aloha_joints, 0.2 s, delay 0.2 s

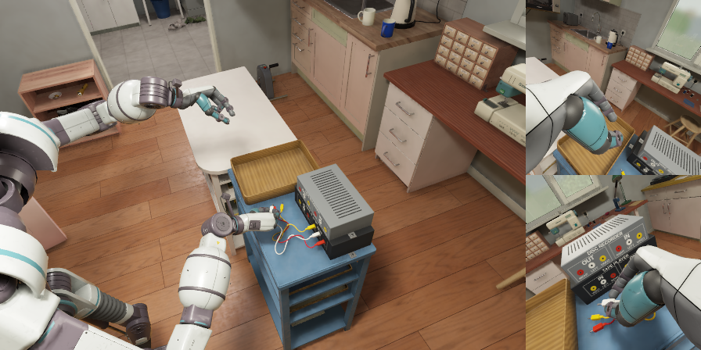R joints 39 22 -59 105 -14 -64 129, 690 91 114, 50 65 -58, 77 -63 -4, 0, tips 22 44 152, 24 72 154, 9 56 79. L joints 41 59 -19 135 33 -86 112, 630 290 439, 56 -47 -68, -64 -77 0, 9, tips 21 -38 153, 23 -79 155, 9 -55 93. Torso joints 555. Base. Camera 455 -670 1113, 20 68 -71, 93 -35 -7
[0.709, 1.034, -0.326, 2.363, 0.574, -1.497, 1.952, 0.07, 0.021, -0.038, 0.153, 0.023, -0.079, 0.155, 0.009, -0.055, 0.093, 0.678, 0.386, -1.024, 1.832, -0.247, -1.114, 2.247, 0.00, 0.022, 0.044, 0.152, 0.024, 0.072, 0.154, 0.009, 0.056, 0.079, 0.555, 0.000, 0.000, 0.000]

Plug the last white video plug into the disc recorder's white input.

[0.708, 1.033, -0.327, 2.362, 0.572, -1.497, 1.952, 0.08, 0.021, -0.038, 0.153, 0.023, -0.079, 0.155, 0.009, -0.055, 0.093, 0.661, 0.313, -0.947, 1.821, -0.390, -1.376, 2.352, 0.00, 0.024, 0.058, 0.148, 0.026, 0.058, 0.149, 0.009, 0.056, 0.079, 0.555, 0.000, 0.000, 0.000]
